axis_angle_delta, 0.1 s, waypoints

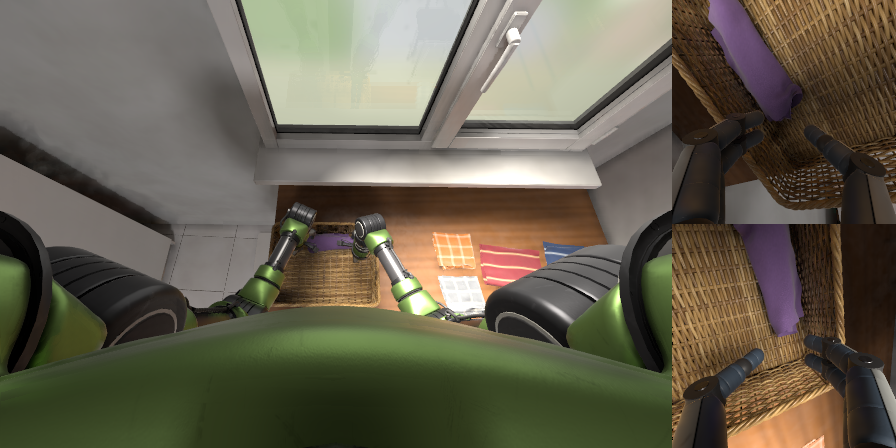R 368 -77 120, 34 9 -94, 94 -11 33, 44, tips 0 -31 146, 12 30 147, -12 30 147. L 383 121 115, 20 -12 -97, -78 58 -23, 43, tips 0 31 145, 12 -30 146, -12 -30 147. Base. Head 0 69. Camera 88 0 1071, 36 0 -93, 0 -100 0

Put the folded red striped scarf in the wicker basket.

right position: -0.6 -0.7 1.4; rotation: -0.53 0.76 -0.37 3.8; thumb: 0.0 0.0 0.0; index: 0.0 0.0 0.0; middle: 0.0 0.0 0.1
left position: -0.5 -1.0 1.5; rotation: 0.00 0.00 1.00 13.0; gripper: 4.3; thumb: 0.0 0.0 0.0; index: 0.0 0.0 0.0; middle: 0.0 0.1 0.0
base: 0.0 0.0 0.0
head: -0.5 -0.2
